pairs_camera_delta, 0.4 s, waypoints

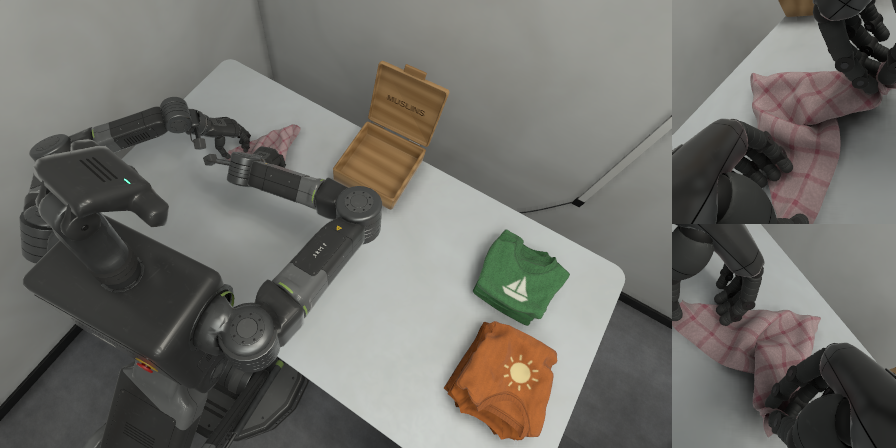R -200 -143 1190, 1 41 91, 26 -88 39, 0, tips 17 44 122, 25 56 126, 3 56 125, -13 51 122, -27 53 109. L -302 -220 1253, 7 50 86, -87 46 -20, 40, tips 15 -19 124, 21 -74 125, 4 -74 125, -13 -75 122, -28 -76 109. Base. Camera 1072, -1 -41 -91

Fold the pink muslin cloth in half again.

R: position x=+0 y=+0 z=+0 thumb thumb_x=+2 thumb_y=+25 thumb_z=-13 index index_x=-5 index_y=-17 index_z=-7 middle middle_x=+1 middle_y=-8 middle_z=-4 ring ring_x=+0 ring_y=+1 ring_z=+0 little little_x=+0 little_y=+1 little_z=+0 | L: position x=+0 y=+3 z=+5 grip=+1 thumb thumb_x=+0 thumb_y=-1 thumb_z=+0 index index_x=+0 index_y=+0 index_z=+0 middle middle_x=+0 middle_y=+1 middle_z=+0 ring ring_x=+0 ring_y=+0 ring_z=+0 little little_x=+0 little_y=+0 little_z=+0 | base forward=+0 left=+0 turn_left=+0.0
